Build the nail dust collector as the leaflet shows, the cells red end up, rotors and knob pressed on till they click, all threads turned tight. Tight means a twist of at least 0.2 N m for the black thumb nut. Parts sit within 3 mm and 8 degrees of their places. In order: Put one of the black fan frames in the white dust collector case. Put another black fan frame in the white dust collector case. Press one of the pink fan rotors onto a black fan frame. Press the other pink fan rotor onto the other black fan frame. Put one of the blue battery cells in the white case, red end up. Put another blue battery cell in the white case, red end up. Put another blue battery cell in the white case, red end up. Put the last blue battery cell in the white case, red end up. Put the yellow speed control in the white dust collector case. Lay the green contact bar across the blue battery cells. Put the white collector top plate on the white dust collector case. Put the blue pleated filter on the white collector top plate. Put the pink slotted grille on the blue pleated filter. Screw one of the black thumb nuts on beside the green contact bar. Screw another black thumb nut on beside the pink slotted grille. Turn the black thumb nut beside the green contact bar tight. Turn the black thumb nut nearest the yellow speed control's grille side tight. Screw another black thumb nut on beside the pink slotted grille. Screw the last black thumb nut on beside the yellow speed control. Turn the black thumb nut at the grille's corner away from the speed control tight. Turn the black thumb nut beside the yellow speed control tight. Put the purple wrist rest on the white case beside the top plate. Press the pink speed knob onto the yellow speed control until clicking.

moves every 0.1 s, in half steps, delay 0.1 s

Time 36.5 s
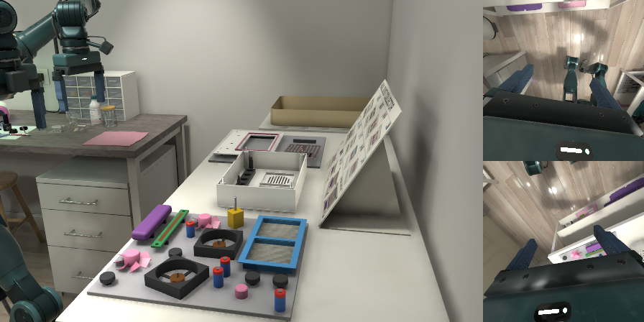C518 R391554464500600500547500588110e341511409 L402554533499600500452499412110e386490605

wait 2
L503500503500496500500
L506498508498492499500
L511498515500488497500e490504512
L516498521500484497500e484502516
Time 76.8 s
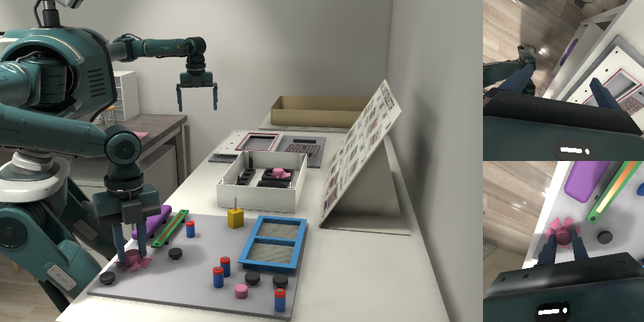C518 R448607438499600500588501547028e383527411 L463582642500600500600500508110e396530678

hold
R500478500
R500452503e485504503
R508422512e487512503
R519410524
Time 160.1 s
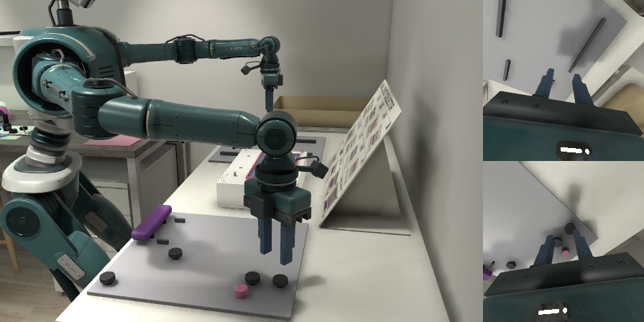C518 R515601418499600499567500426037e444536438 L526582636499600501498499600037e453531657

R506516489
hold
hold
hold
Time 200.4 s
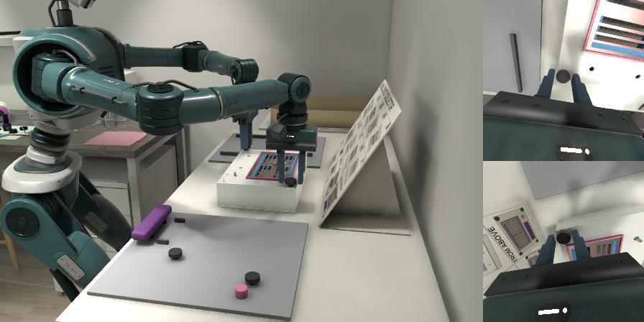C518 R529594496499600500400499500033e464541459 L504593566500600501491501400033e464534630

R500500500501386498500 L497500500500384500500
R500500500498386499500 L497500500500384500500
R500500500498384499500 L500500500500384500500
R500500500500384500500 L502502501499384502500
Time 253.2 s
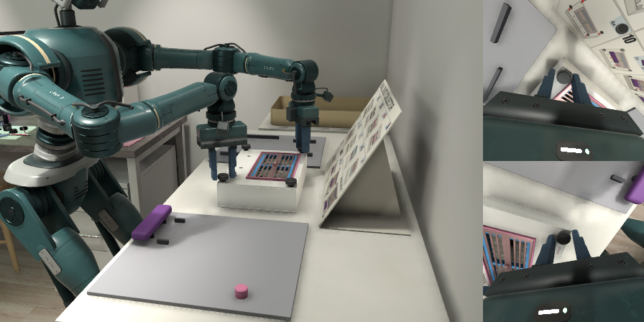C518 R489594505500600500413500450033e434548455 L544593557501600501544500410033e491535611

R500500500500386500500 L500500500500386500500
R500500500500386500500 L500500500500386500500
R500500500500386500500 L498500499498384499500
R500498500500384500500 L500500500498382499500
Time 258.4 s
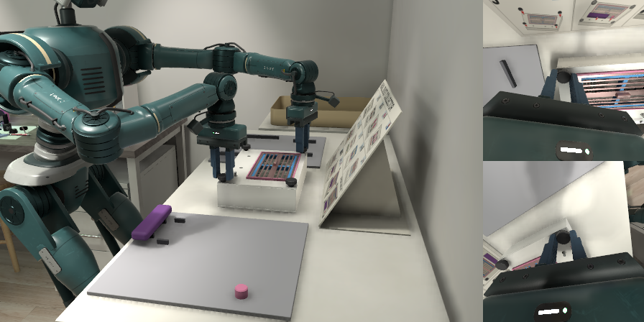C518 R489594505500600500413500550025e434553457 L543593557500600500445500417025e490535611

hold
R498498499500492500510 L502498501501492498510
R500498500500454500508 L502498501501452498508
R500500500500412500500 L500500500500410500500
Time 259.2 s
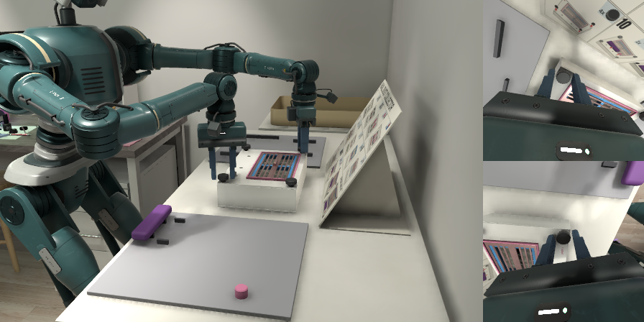C518 R489594505500600500405500469033e434549455 L544593557500600501524501403033e490535611

R500500500500386500500 L500500500500386500500
R500500500500384500500 L500500500500384500500
R501498498501384498500 L500500500498384499500
R500500500501384498500 L500500500498384499500
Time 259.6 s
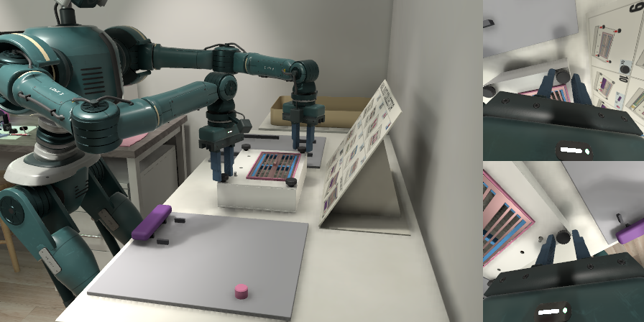C518 R489594505500600500459500409033e434546455 L544593557501600501588500452033e490535611

R500500500500384500500 L500500500500384500500
R500500500498384499500 L500500500499384502500
R502500501500384500500 L500500500499384502500
R499500502500386500500 L500500500500384500500
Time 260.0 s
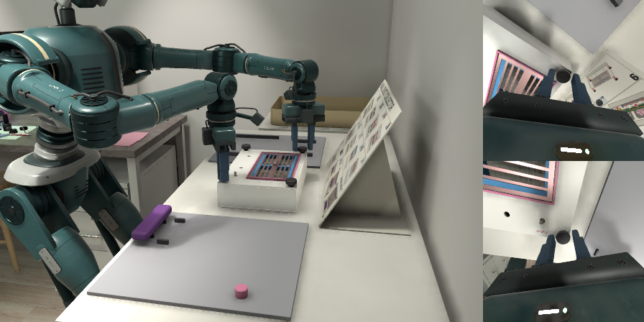C518 R489594505500600500540500408033e435544454 L544593557501600500594499533033e490535611

R500500500500386500500 L500502500500386500500
R501500498500386500500 L500502500500386500500
R500500500500384500500 L500500500500384500500
R499500502500384500500 L498500499500384500500
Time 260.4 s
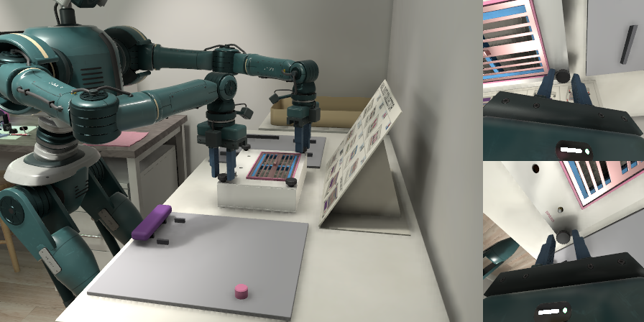C518 R489594505500600500595500467033e435542454 L544593557501600501539499592033e490536611

R500498500500386500500 L500500500500386500500
R500498500500386500500 L502500501500386500500
R500500500500384500500 L500500500498384499500
R500502500500386500500 L500500500498386499500
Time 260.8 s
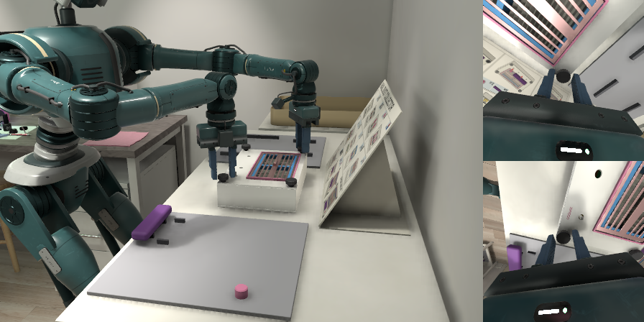C518 R489594505500600500588500548033e435540454 L544593557501600501458499591033e490536611

R500500500500386500500 L500500500499384502500
R500500500500384500500 L500500500499384502500
R500500500500384500500 L498500499500384500500
R500500500500384500500 L500498500500386500500
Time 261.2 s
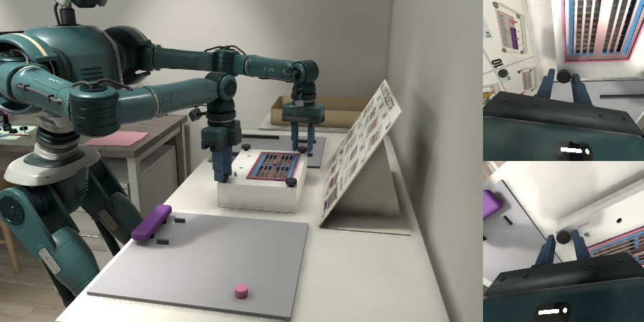C518 R489594505500600500523500597033e435539453 L544593557501600501404501529033e490537611

R500498500500386500500 L500500500499386502500
R500500500500400500482 L500500500499400502482e501496498
R500500500500476500500 L500500500500476500500
R500500500500562500500 L500498500501562498500
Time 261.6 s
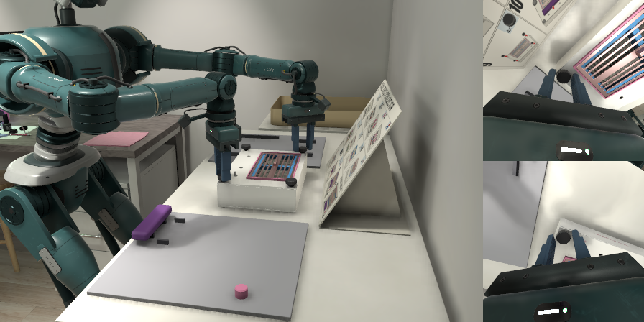C518 R489594505500600500453500588027e435538453 L543593557500600501409501459025e490537611

R500500500500608500500 L502498501501606498500
R500500500500614500500 L502498501501614498500
R500500500500616500500 L502498501501616498500
R500500500500616500500 L500498500501616498500
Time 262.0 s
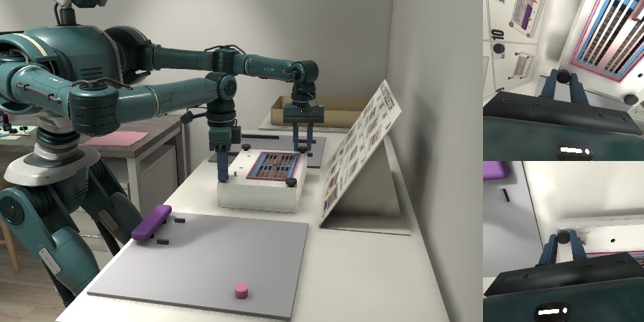C518 R489594505500600500525500597025e435539453 L543593557500600501405500531025e490536611

R500500500500614500500 L500498500501614498500
R500500500500614500500 L500498500500616500500
R500500500500616500500 L500498500500616500500
R500500500500616500500 L500498500500616500500
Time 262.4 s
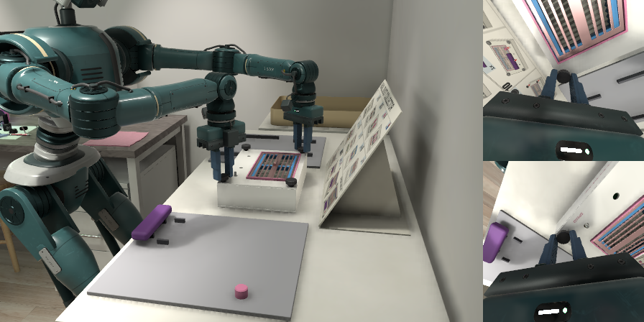C518 R489594505500600500588500547025e435541454 L544593557500600501459499591025e490536611

R500500500500614500500 L500498500500614500500
R500500500500616500500 L500498500500616500500
R500500500500616500500 L500498500501616498500
R500500500500616500500 L500498500501616498500
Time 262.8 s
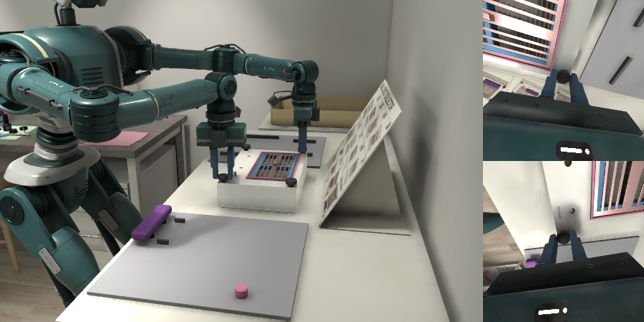C518 R489594505500600500594500466025e435542454 L544593557500600501540499592025e490536611

R500500500500616500500 L500498500500614500500
R500500500501616498500 L500498500500616500500
R500500500501616498500 L500498500501616498500
R500500500500616500500 L500498500501616498500
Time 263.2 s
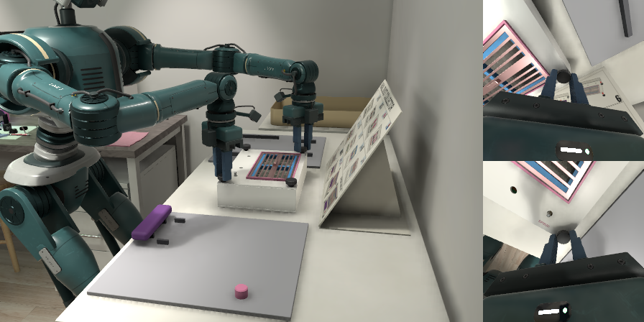C518 R489594505500600500539500408025e434545454 L544593557500600501595499533025e490535611

R500500500500614500500 L500498500501616498500
R500500500500616500500 L502498501501616498500
R500500500500616500500 L500498500500616500500
R500500500500616500500 L500498500500616500500
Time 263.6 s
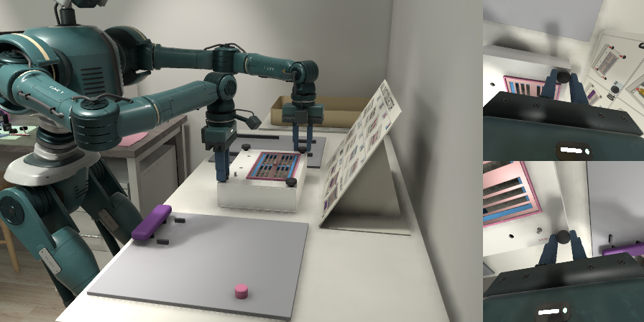C518 R489594505500600500457500409025e434547455 L543593557501600501588500452025e490535611

R500500500500616500500 L500498500501614498500
R500500500500616500500 L500498500501616498500
R500500500500616500500 L500498500500616500500
R500500500500618500500 L500498500500618500500
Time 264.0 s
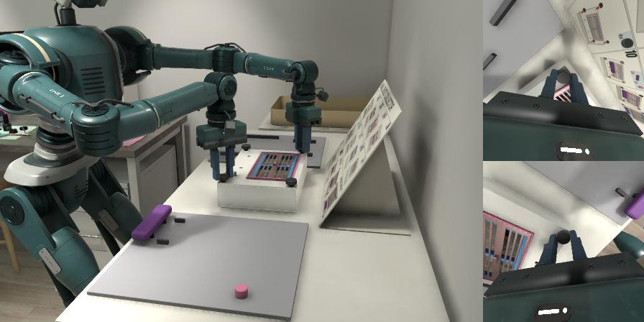C518 R489594505500600500405500469025e434550456 L544593557501600501524501403025e490535611

R500500500500618500500 L500498500500618500500
R500500500500610500500 L500498500500612500500
R500500500500572500500 L500498500500572500500
R500500500500530500500 L500498500501528498500
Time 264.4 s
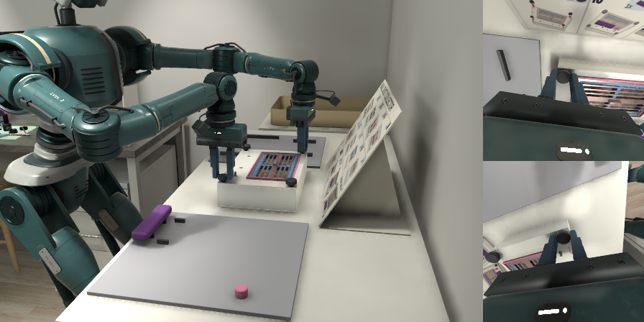C518 R489594505500600500411500545025e434552457 L544593557500600500449500414025e490535611

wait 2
L499500502500502500500
hold
R500500500500502500511 L499500502500502500511
hold
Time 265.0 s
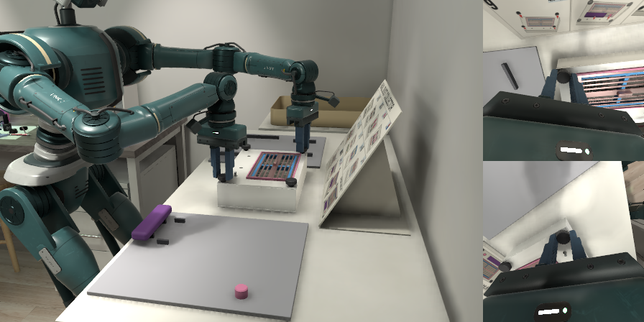C518 R489594505500600500413500550025e434552457 L544593557501600500445501417025e491535611

hold
hold
R500500500500474500500 L500488500
R500500500500430500500 L500466500
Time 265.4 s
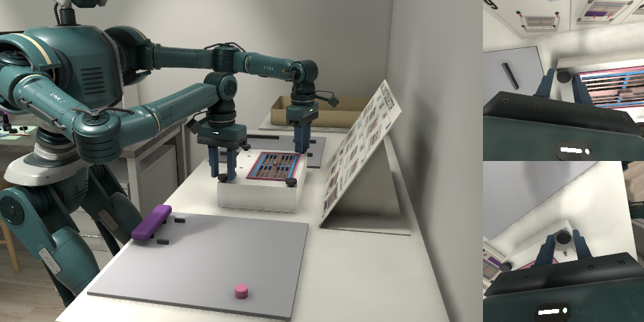C518 R489594505500600500413500549036e434552457 L543593557501600501444501417036e491534611

R500500500500398500500 L493446518500498500500
R500500500500388500500 L480440549502494501500
R500498500500384500500 L470444577500490500500
R500498500500384500500 L462458593499488502500
